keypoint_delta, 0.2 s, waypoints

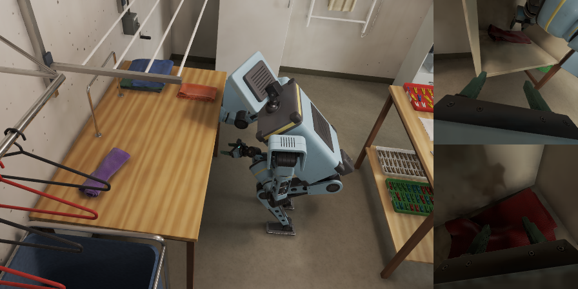R -183 1512 1839, -66 73 20, 30 2 95, 67. L 152 1508 1563, -76 39 52, 57 2 82, 80. Base. Camera 1994, 4 69 73, 100 -6 0

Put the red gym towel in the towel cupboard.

R517487477500496493486496488 L500500500
